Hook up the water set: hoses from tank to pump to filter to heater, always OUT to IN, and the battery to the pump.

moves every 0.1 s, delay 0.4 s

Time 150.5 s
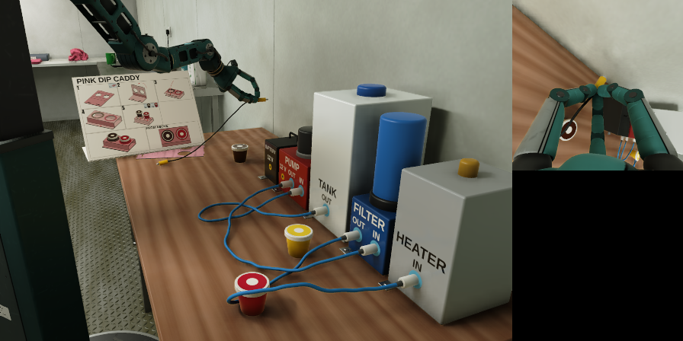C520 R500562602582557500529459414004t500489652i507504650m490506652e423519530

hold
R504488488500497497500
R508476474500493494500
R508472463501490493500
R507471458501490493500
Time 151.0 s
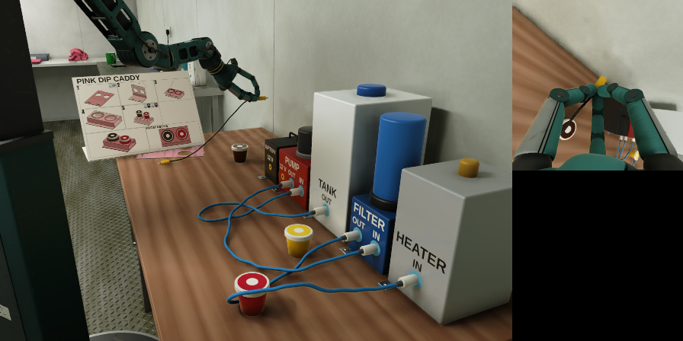C520 R500562602582557500529459414004t500489652i507504650m490506652e423519530

R504475453501490493500
R501481451501490494500
R497488450501491495500t500503499i499499500m504498498
R494493449500492496500m505497498
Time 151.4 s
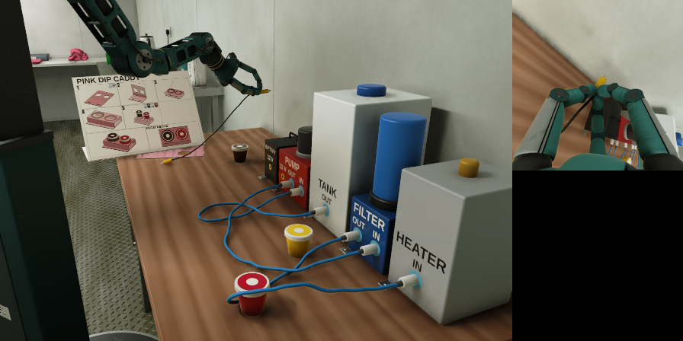C520 R503553590586551510535457417004t500489652i507504650m490506652e419528516

R491500449500493497500
R489506449500493498500t500504498i499499499
R488513451500494499500
R487518454500495500500
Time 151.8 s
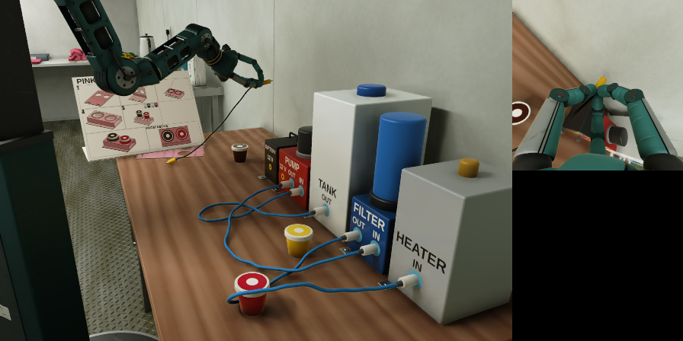C520 R502545570587544524544455422004t500489652i507504650m490506652e412535499

R486524457499497501500
R487529460498498501500t500503499i500500501m504498498
R488534464498498502500
R490538468499499503500
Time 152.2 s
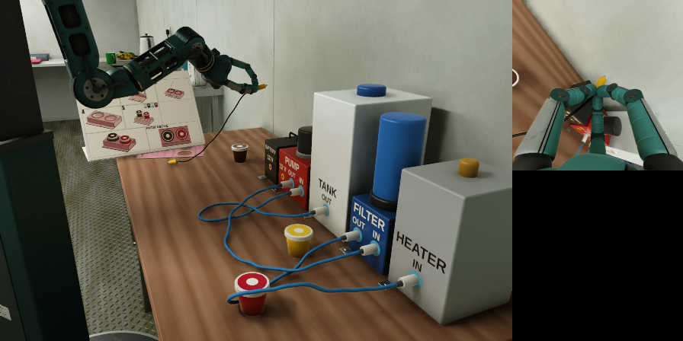C520 R497548548585542533551454427003t500489652i506504650m491505652e400538487

R493543473498500503500
R496546479498501503500
R501548487498502503500
R506549493498503503500
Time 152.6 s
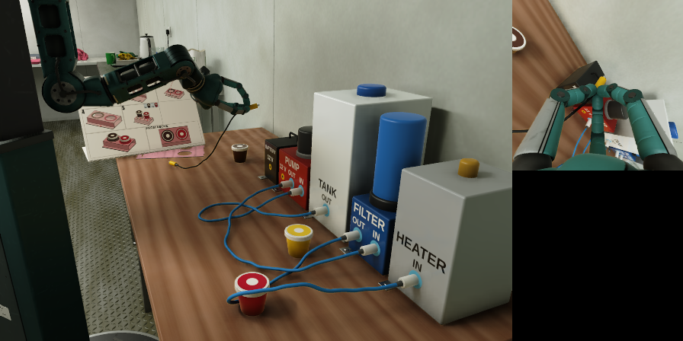C520 R491562532582544536555455430003t500489652i507504651m491505652e389538483

R510545500498503503500
R512540504498503502500
R512530506499503501500
R509522506500502500500
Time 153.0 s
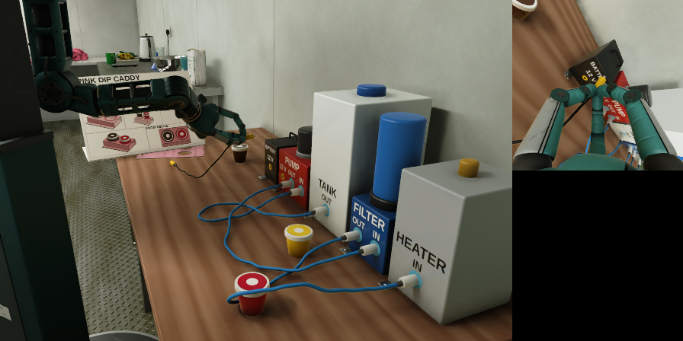C520 R491582524581548533556455430003t500489652i507504651m491505652e390538484

R504511504t500504498i499499499m505497497
R501503501m504498498
R500500500500501500500t500503499
hold
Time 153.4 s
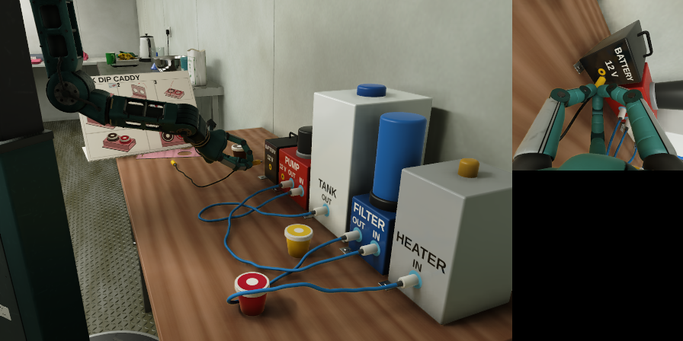C520 R496598525581551529553455428003t500489652i507504651m491505652e398538485

R500500500500500500500
hold
hold
R503499502496503504500
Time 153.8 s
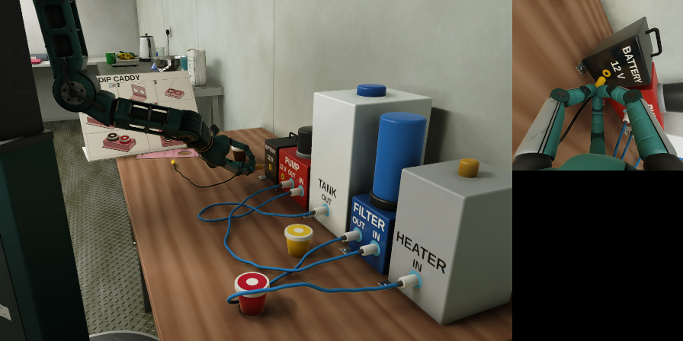C520 R496600526582550528552455428003t500489652i506504650m491505652e398538485

R506499504493506507500
R506499503494505505500
R502500501
R500500500500501501500
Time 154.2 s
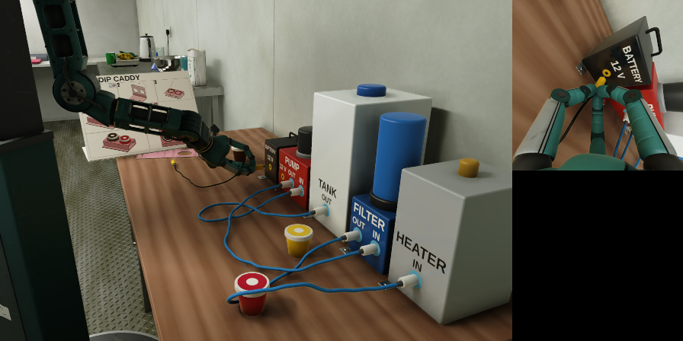C520 R497600526581553526553455428003t500489652i506504650m491505652e399538485

hold
R500499500
hold
R503500501
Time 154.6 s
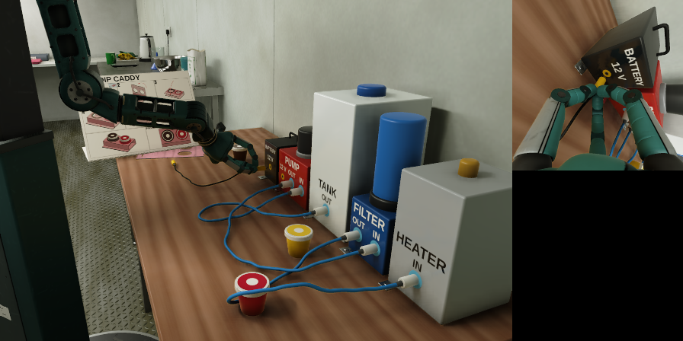C520 R498600527579558519551453428003t500489652i506504650m491505652e401538486

R505500501499499501500
R506500501
R506500502
R505500502
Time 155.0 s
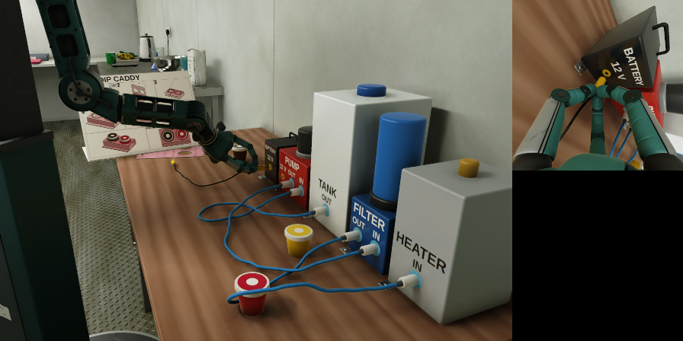C520 R498600527579558519551454428003t500489652i506504650m491505652e401538486

R506500503
R509499504
R512498505
R514497505
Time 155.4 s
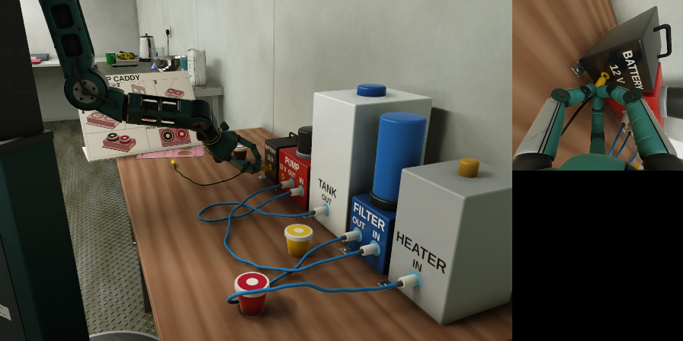C520 R500600527578559519552454429002t500489652i506504650m491505652e404537487

R515496504
R514496503t500504499m505497498
R510497502t500504498
R504499500
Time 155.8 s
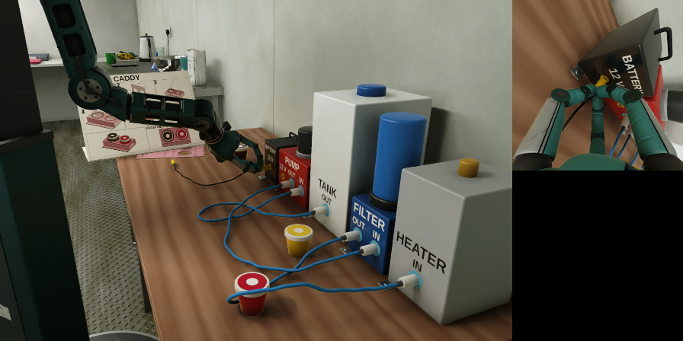C520 R502600529578560519553454429002t500490652i506504650m491505652e407537488

R498501498
R497501498m505497497
Rm504498498
Rt500503499
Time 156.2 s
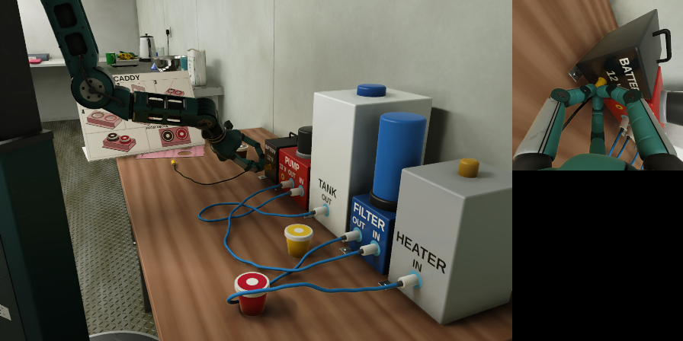C520 R503599529578559519553454429002t500489652i506504650m491505652e407537488

hold
R499500499i500500501
Rt500501499i503501501m501500499
R500500500t500496500i507504502m496502500
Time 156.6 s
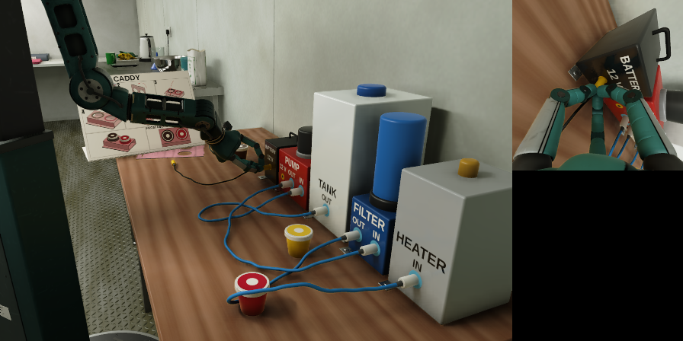C520 R502600528579559519552454428002t500489652i506504650m491505652e406537488

R500500500t500492500i509505502m493504500
Rt500492500m493504500
Rt500495500
Ri502501500
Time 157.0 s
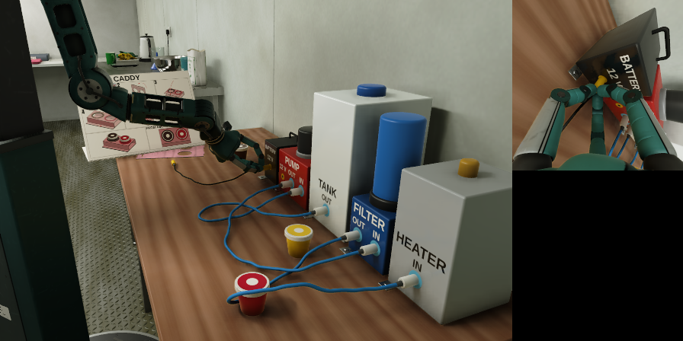C520 R502600528579559519552454428005t500488652i508505651m491505652e406537488

hold
hold
R499500500
R498499499
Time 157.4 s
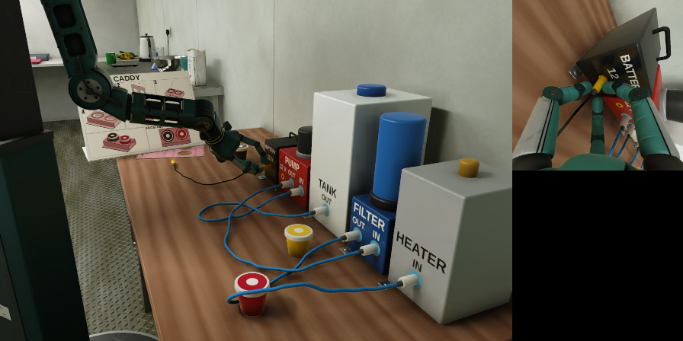C520 R502600528579559519552454428021t500481652i516509653m484509652e406537488

R496497498
R494494497
R493488497
R492482498500499500500
R489483498500492500500
R485486498501485500500
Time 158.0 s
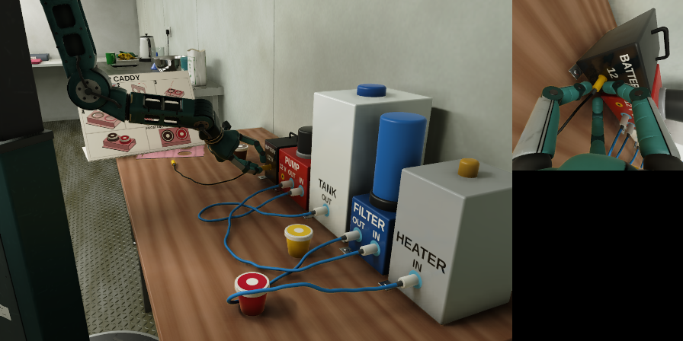C520 R501599527579559519552454429021t500481652i516509653m484509652e403538487

R480489501501481501500
R476490504501480501500
R472492508501481501500
R468495511501481501500
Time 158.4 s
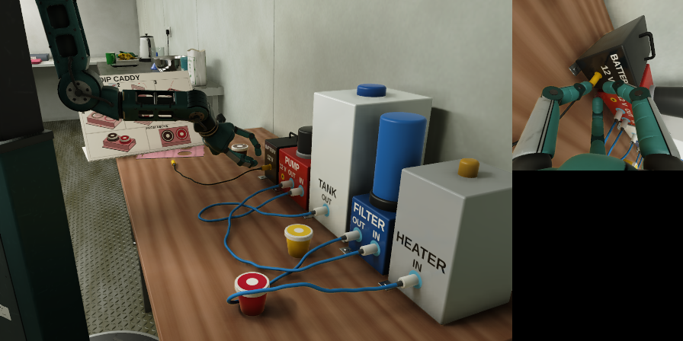C520 R497592527577559526558454433021t500481652i516509653m484509652e399538485

R464497514501481501500
R463499515501481501500
R461502517501480501500
R461504518501480501500
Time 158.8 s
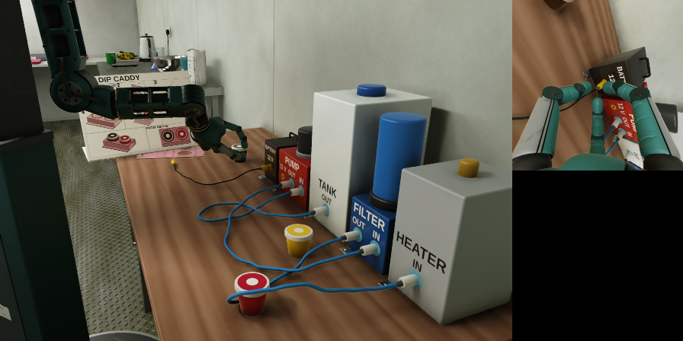C520 R485588530565559547575456451021t500481652i516509653m484509652e395538485

R461506520500480501500
R462508521500481501500
R463510521501481501500
R465511520501480501500
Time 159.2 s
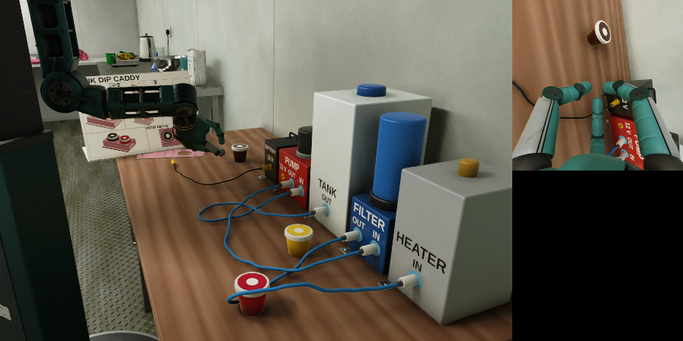C520 R468588537548559565587457475021t500481652i516509653m484509652e391538484

R468512519501480501500
R471513519501481500500
R475514519501480500500
R479514517501480501500
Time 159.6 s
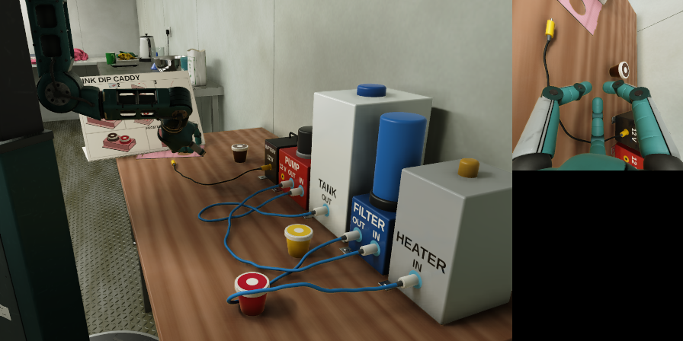C520 R451592546527559576591458500021t500481652i516509653m484509652e390538483

R485512515500482501500
R489511512500484501500
R493509509501486501500
R497507506500489500500
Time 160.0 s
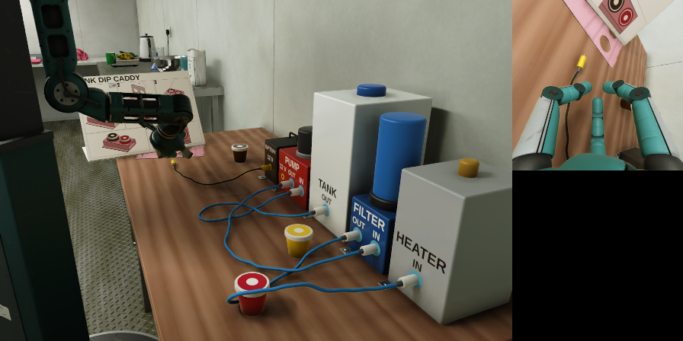C520 R439598555503558582587458526021t500481652i516509653m484509652e396538486

R499503503500493500500
hold
hold
hold
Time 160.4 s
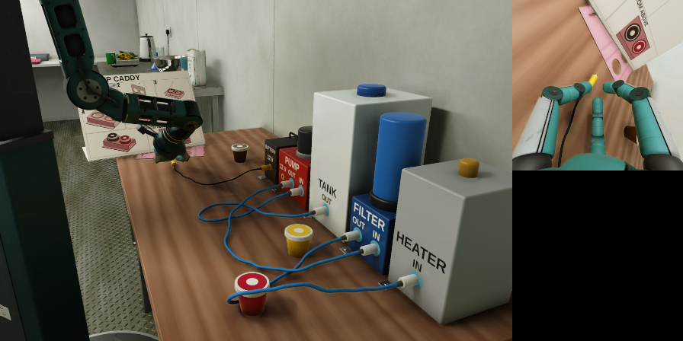C520 R434602559484557581579459545021t500481652i516509653m484509652e405537491

R501499501499499500500
R503500502499498500500
R504507502499497500500
R503515503500497500500
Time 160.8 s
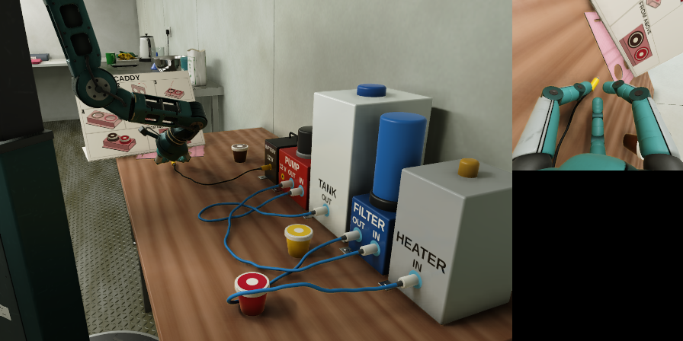C520 R433602560481557580577459548021t500481652i516509653m484509652e406537491

R501515505500498500500
R499512505
R498508504
R499505503
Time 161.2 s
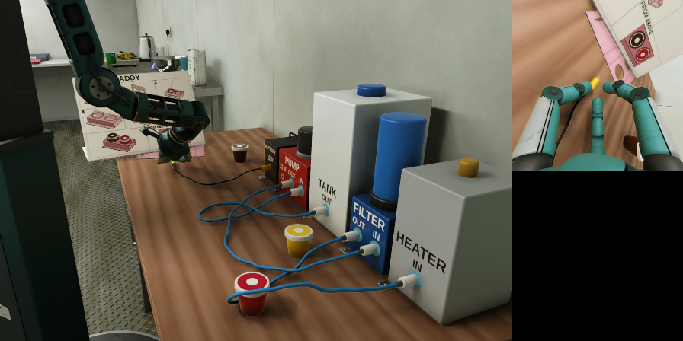C520 R434604561478558579576459551021t500481652i516509653m484509652e410536494

Rt500499501m500500501
hold
Rt500503501i496497500m502499501
R500504501m503498501
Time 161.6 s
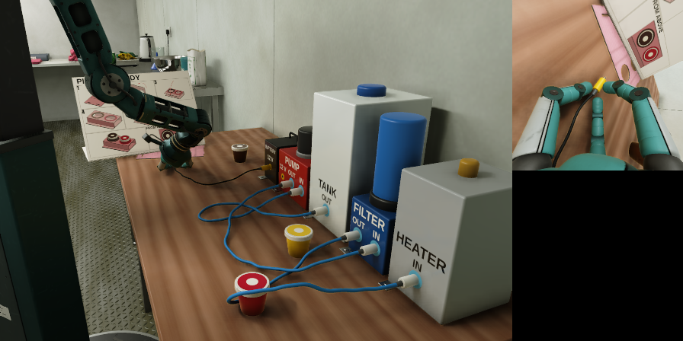C520 R434609562477557579575459552020t500482652i516509653m484509652e413535496

Rt500503501i495497500m503498501
Rt500503501i495497500m503498501
Rt500500501i497499499m501499500
Rt500503498i494497496m505497497
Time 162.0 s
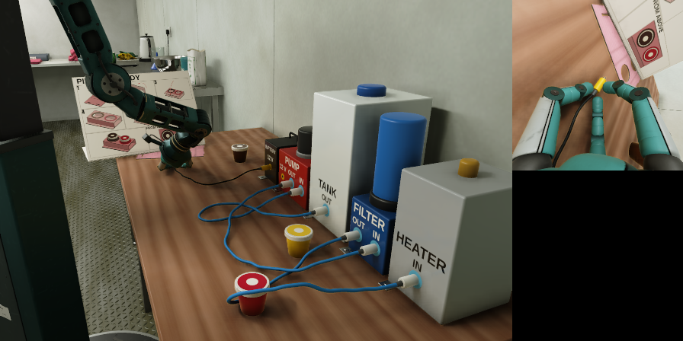C520 R434609563477557579575459552015t500485652i514508653m486508652e413535496

Rt500504498i494496497m506497497
hold
hold
R500502500
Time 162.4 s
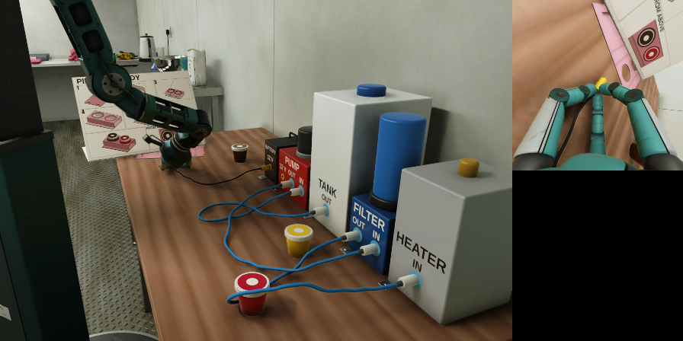C520 R434609563477557579575459552006t500489652i509505652m490506652e413535496

hold
hold
R500501500
R500497500
R500493500
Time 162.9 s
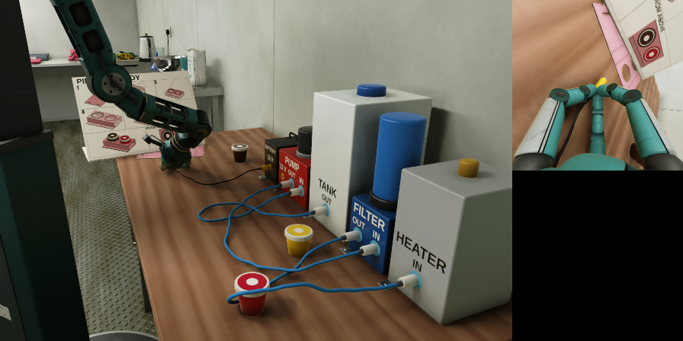C520 R434609563477557579575459552003t500489652i507504651m491505652e413535496

R500488500t500503499i498499499m504498498
R499485500t500502499i499500499
R499485500
R500489500
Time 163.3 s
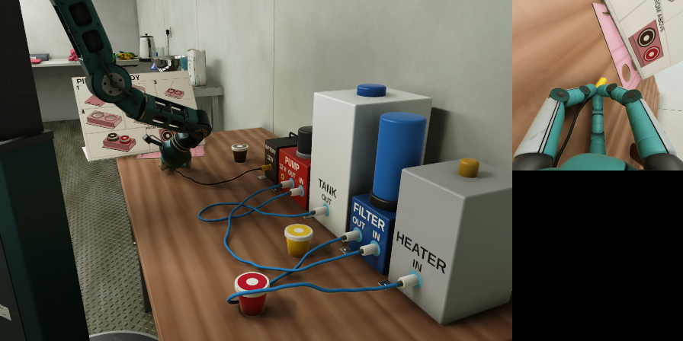C520 R434609563477558578575459552002t500489652i506503651m491505652e412535496

R500494500
hold
hold
hold
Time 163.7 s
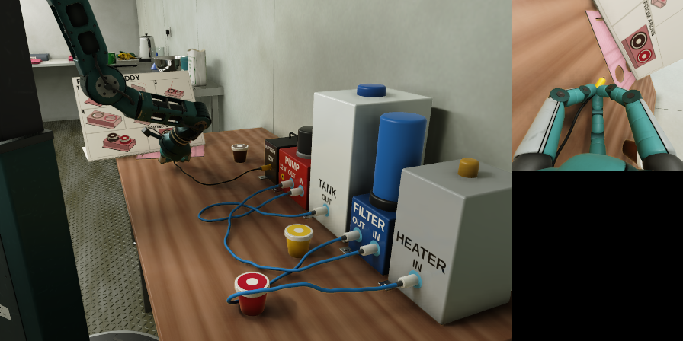C520 R434603563477558578575459552003t500489652i506503650m491505652e409536494

R506493495501506500500
R512485489501513500500
R517482482501517500500
R521482478502519501500
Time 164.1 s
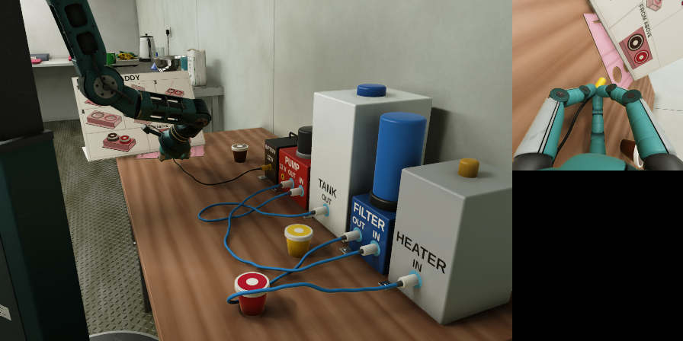C520 R434602563477558578575459552003t500489652i506503650m491505652e409536494

R525484474503519501500
R528487472503519500500
R530489470503519499500
R532491468503519499500t500503499
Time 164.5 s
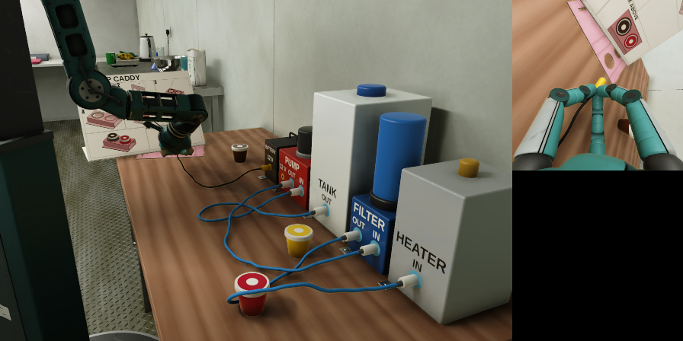C520 R442595556496556582585459533003t500489652i506503650m491505652e401538488

R534492467503519500500t500504499i498499500m505497498
R536494466503519500500i498499499
R538497466502519499500t500503499i499499500m504498498
R539499466501519499500
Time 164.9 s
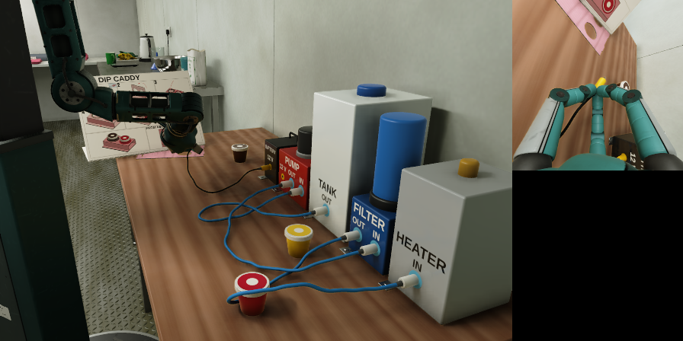C520 R455590543519553583591458506003t500489652i506503650m491505652e396538485

R539502466501520499500
R539504467501520499500
R537506470501519499500
R536508473500519500500
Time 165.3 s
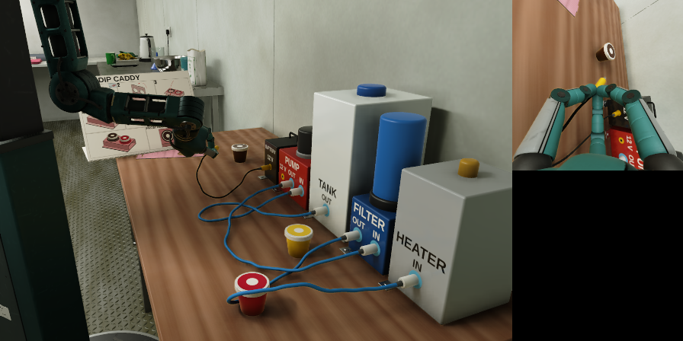C520 R472588528542550576588458479002t500489652i506503651m491505652e399538484

R534511476500520500500
R533513480500519500500
R528515485500518500500
R522515490500516500500
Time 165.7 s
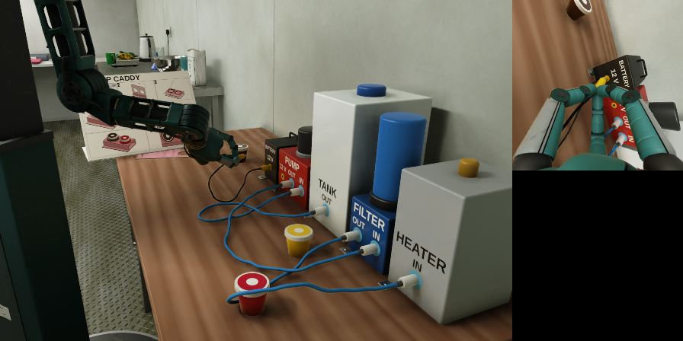C520 R489590514562548562578458454002t500489652i506503651m490506652e404537482

R515514495500513500500
R510511498500509499500
R505506500500505499500
hold
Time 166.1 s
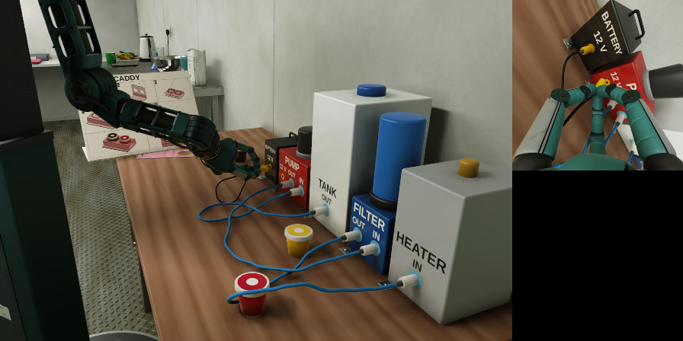C520 R502596506576548543563458435002t500489652i506503651m490506652e408537482

hold
hold
hold
R504500502498501505500
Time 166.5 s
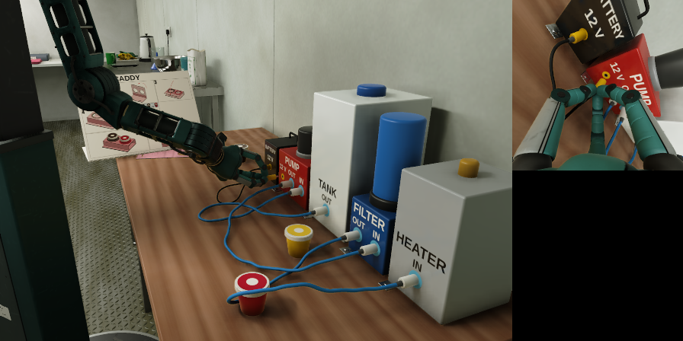C520 R505599506580547536557457429002t500489652i506503651m490506652e409537482

R507500503496501509500
R508499503497501507500
R506500502
R505500502
R504500502
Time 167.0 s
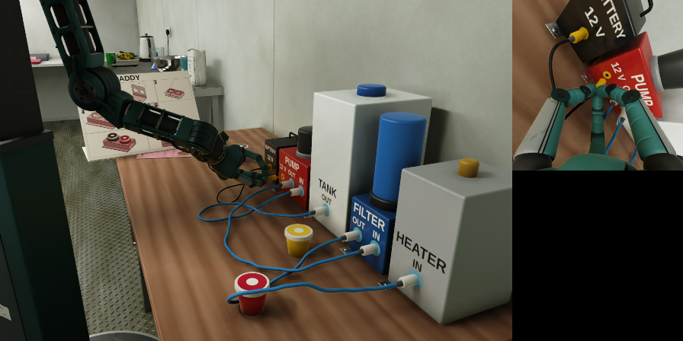C520 R506600506577553534559459430002t500489652i506503651m490506652e411536482

R504500503
R506500503
R510499503
R513498504
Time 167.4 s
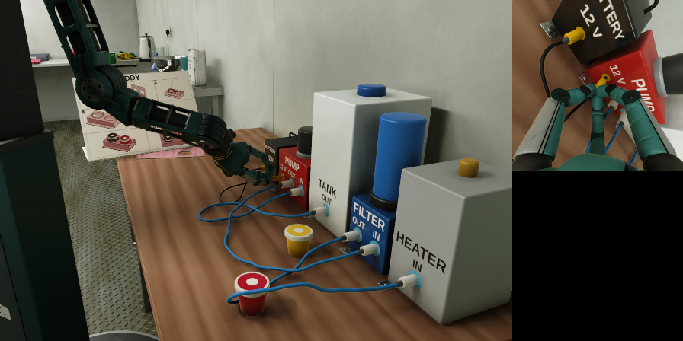C520 R508600507576556533560460430002t500489652i506503651m491505652e414536482

R515496506
R514498506t500504498i498499499m506497498
R513497504
R509498503500499498500
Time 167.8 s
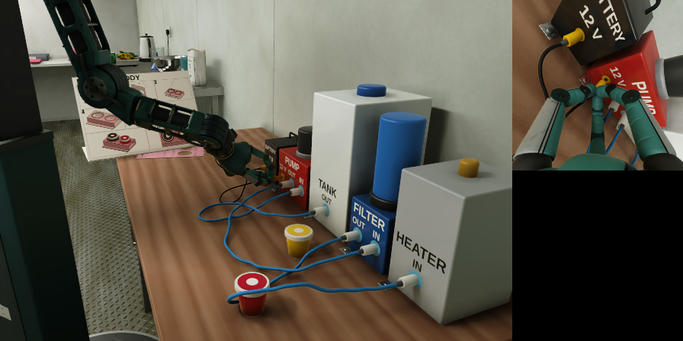C520 R510600508576556533560461430002t500489652i506503651m490506652e416535482

R503500501
R498501498i498499499
R497501498
R497501499500500500500
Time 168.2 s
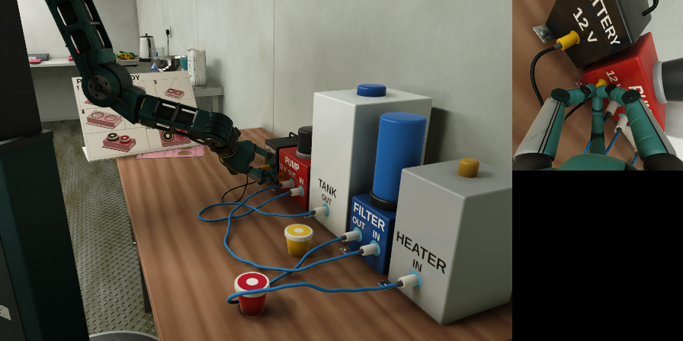C520 R511599508576556533560461430002t500490652i505503651m490506652e418535482

Rt500503499i499499500m504497498
hold
hold
R500501500t500500499i502501499m501499498
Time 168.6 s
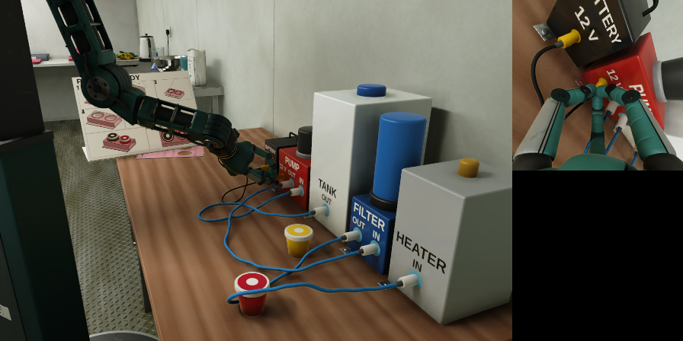C520 R510600508576555534560460431002t500490652i505503651m491505653e416535482

Rt500495500i507504501m497502500
Rt500492500i510506501m493504500
Rt500492501m493504501
hold
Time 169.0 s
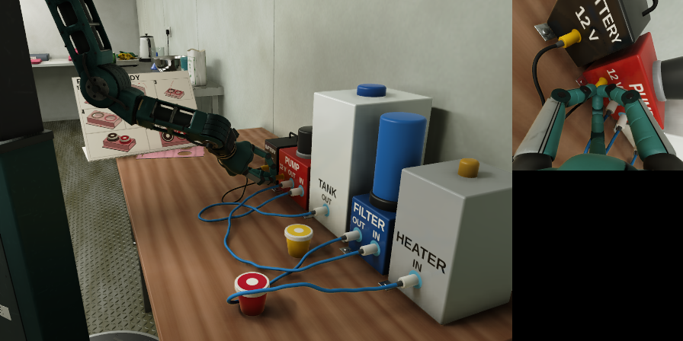C520 R510600508576555534560460431002t500490652i506503651m491505652e416535482

hold
hold
hold
R500499500
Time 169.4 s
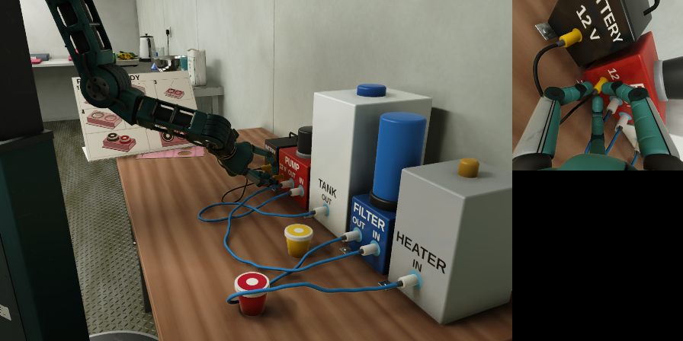C520 R510600508576556534560460431020t500481653i515509652m484509653e416535482

R498499500
R496497499
R494494498
R493487497
R492481496500501500500t500498499i502501500m498501499
R488476494499506501500t500494499i506503500m495503499
